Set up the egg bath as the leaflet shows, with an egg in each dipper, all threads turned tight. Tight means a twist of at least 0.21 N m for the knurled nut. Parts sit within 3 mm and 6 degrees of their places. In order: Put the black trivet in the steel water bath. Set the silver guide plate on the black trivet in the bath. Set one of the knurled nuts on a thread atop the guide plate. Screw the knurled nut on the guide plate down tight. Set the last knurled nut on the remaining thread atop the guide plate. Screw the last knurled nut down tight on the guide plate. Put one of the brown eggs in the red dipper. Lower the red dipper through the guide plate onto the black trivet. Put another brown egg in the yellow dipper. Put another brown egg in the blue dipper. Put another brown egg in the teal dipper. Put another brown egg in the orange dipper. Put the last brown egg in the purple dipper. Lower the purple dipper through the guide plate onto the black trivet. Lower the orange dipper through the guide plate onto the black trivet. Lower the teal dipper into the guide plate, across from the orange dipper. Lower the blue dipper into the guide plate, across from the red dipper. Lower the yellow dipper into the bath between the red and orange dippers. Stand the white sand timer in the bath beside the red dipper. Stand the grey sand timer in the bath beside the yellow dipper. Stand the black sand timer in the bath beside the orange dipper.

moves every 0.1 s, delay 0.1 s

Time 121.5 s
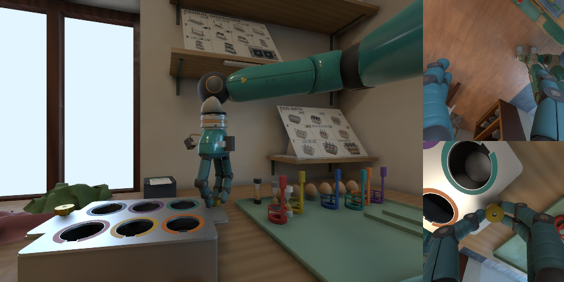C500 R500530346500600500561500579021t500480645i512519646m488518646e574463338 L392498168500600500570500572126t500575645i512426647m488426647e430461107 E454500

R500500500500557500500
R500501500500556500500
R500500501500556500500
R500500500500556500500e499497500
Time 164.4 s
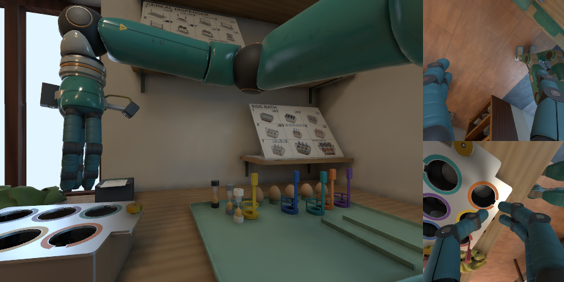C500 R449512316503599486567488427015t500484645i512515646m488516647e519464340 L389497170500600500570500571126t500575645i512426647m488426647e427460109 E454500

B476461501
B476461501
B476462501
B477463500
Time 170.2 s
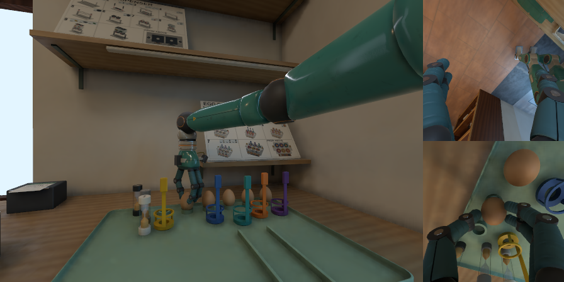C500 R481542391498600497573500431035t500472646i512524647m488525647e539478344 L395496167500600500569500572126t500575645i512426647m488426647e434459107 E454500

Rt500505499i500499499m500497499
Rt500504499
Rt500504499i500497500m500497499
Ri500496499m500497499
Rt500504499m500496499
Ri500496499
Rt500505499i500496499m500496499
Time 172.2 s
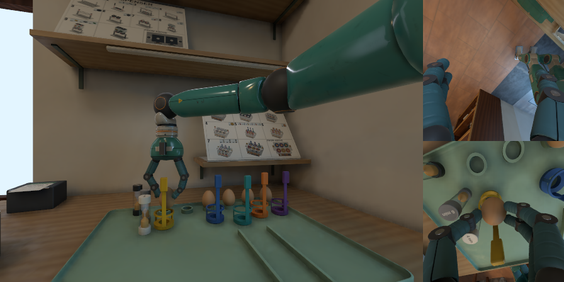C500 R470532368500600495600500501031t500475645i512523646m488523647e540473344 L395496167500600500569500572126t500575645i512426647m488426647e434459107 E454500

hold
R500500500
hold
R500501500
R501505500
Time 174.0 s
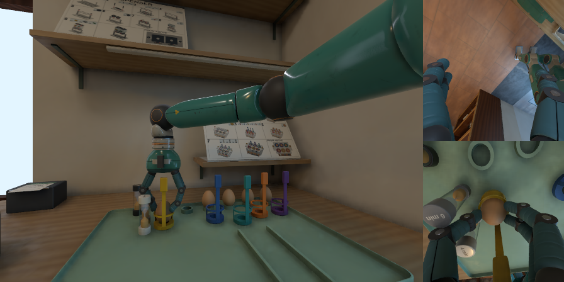C500 R469540367501600495600500508031t500475645i512523646m488523647e538477344 L395496167500600500569500572126t500575645i512426647m488426647e434459107 E454500

Rt500498500i500502500m500502500
Rt500497500i500503500m500504500
Rt500497500i500504500m500504500
Rt500498500i500504500m500504500
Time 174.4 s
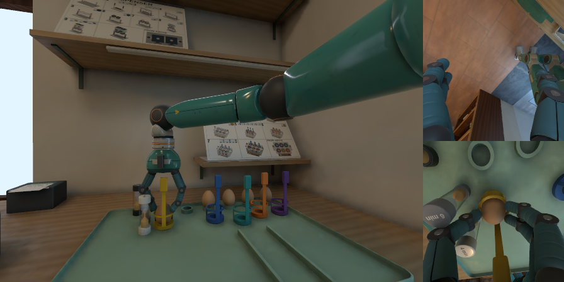C500 R469540367501600495600500508035t500473645i512525647m488525647e538476344 L395496167500600500569500572126t500575645i512426647m488426647e434459107 E454500

hold
Rt500499500
hold
hold
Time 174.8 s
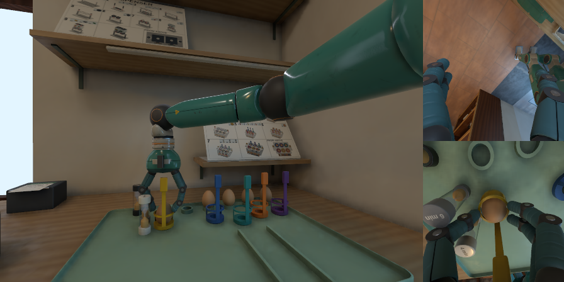C500 R469540367501600495600500508041t500471645i512529647m488529647e538476344 L395496167500600500569500572126t500575645i512426647m488426647e434459107 E454500

hold
R500495500
R500490500
R500486500
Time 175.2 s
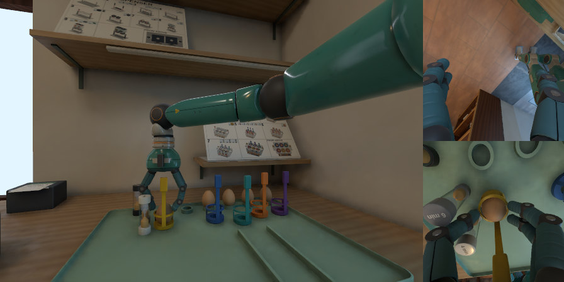C500 R469539367501600495600500508042t500470645i512529647m488529647e538476344 L395496167500600500569500572126t500575645i512426647m488426647e434459107 E454500

R500487500
R500489500
R499491501t500504500i500496500m500495500
R498495502t500505500i500495500
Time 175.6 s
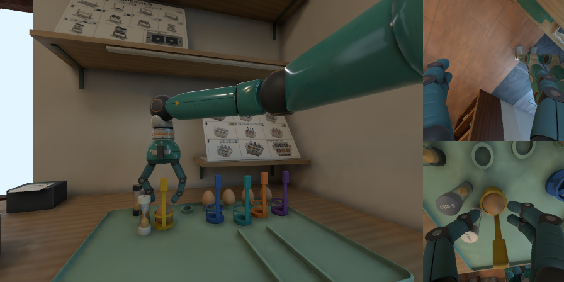C500 R469534367501600495600500508042t500470645i512529647m488529647e539474344 L395496167500600500569500572126t500575645i512426647m488426647e434459107 E454500

R498500502i500495500m500494500
R499506501t500505500i500495500m500494500
R499508500t500501500i500499500m500499500
R500509500t500505499i500496499m500496499
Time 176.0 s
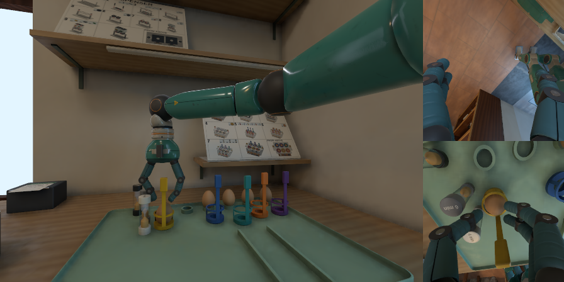C500 R468534367501600494600500508030t500476645i512523647m488522647e538474343 L395496167500600500569500572126t500575645i512426647m488426647e434459107 E454500

R500508500t500501500i500499500m500498500
R499505499t500504499i500497499m500496499
R498502498t500501500i500499500m500499500
R498500498t500504499i500497499m500497499
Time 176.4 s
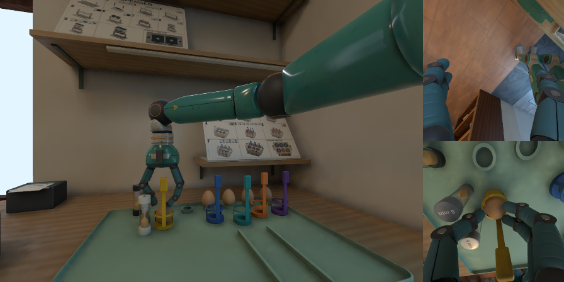C500 R468537367501600494600500508025t500479645i512521646m488520646e537475343 L395496167500600500569500572126t500575645i512426647m488426647e434459107 E454500

R498499499t500500501i500500501m500499500
R498499499t500499501m500501501
R498500499m500502501
R498500499
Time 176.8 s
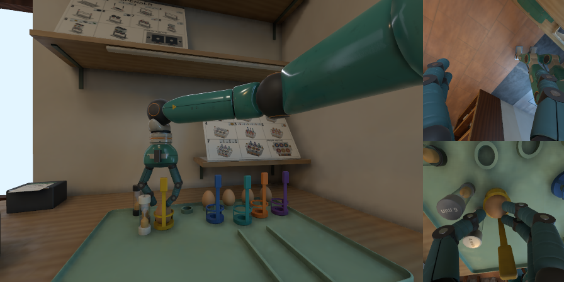C500 R467537367501600494600500508024t500479645i512521647m488520647e537475343 L395496167500600500569500572126t500575645i512426647m488426647e434459107 E454500

hold
hold
hold
R501497501
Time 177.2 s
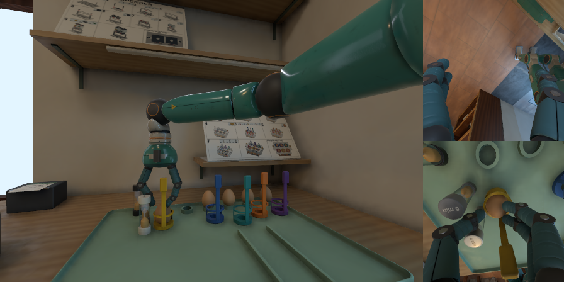C500 R467537366501600495600500508025t500479646i512521647m488521647e536475343 L395496167500600500569500572126t500575645i512426647m488426647e434459107 E454500

R502495502i500499500
R502492502
R502491500t500496500i500503500m500503500
R502492499t500491500i500508500m500508500
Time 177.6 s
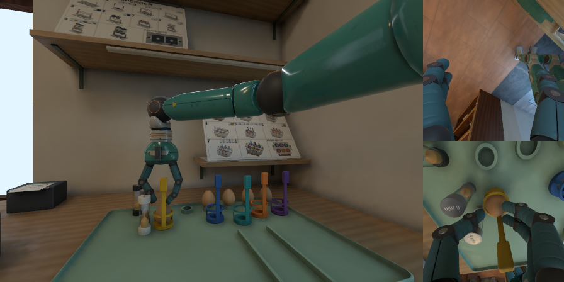C500 R468534367501600495600500508025t500479646i512520647m488521647e537474343 L395496167500600500569500572126t500575645i512426647m488426647e434459107 E454500

R503497499
R503501499
R503504500
R501507500
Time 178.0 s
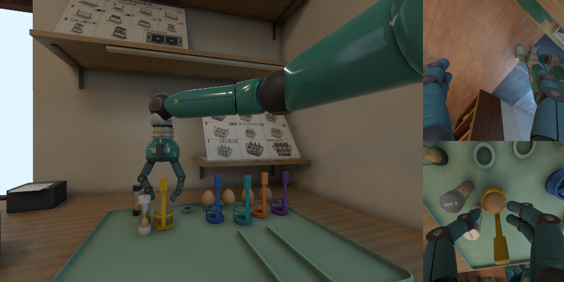C500 R469533366501600495600500508041t500470646i512528647m488528647e538473344 L395496167500600500569500572126t500575645i512426647m488426647e434459107 E454500

R500508500
R500509500
R500509500
R500509500
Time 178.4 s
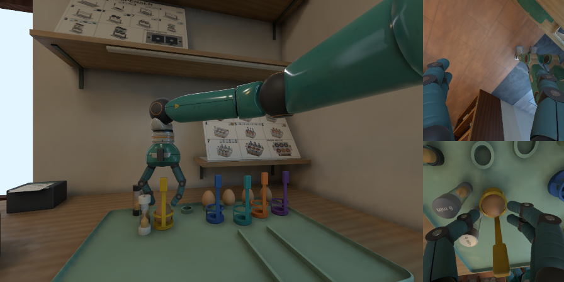C500 R469537367501600495600500508042t500470646i512528647m488528647e539475344 L395496167500600500569500572126t500575645i512426647m488426647e434459107 E454500

R500508500
hold
hold
R500500500
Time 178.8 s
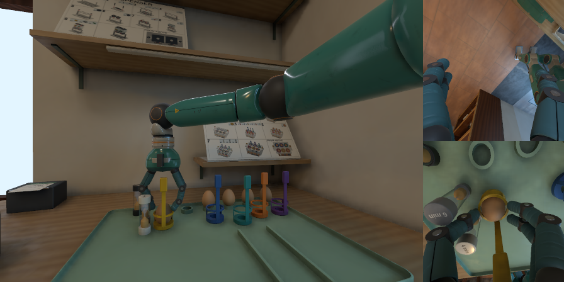C500 R469539367501600495600500508042t500470646i512528647m488528647e538476344 L395496167500600500569500572126t500575645i512426647m488426647e434459107 E454500

hold
R500499500
R500495500
R500490500
R500487500
R501487500
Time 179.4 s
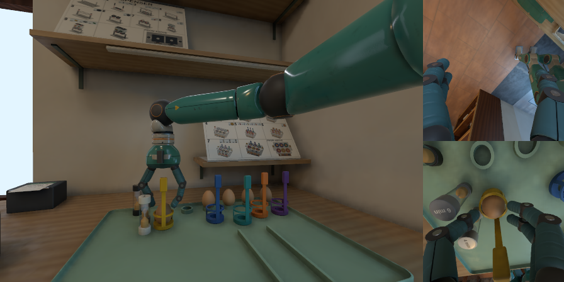C500 R469536367501600495600500508042t500470646i512528647m488528647e539475344 L395496167500600500569500572126t500575645i512426647m488426647e434459107 E454500

R504491501
R507494503
R510497505
R512499505
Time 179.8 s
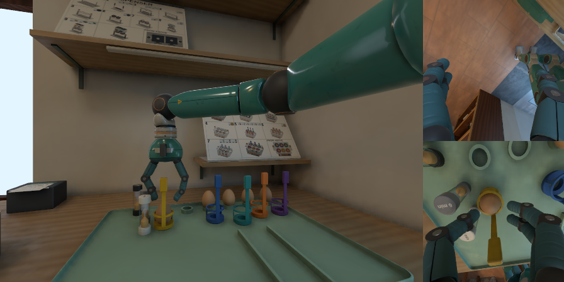C500 R471533367501600495600500508042t500470646i512528647m488528647e540473344 L395496167500600500569500572126t500575645i512426647m488426647e434459107 E454500

R512501506
R512501506
R512500505
R512500505
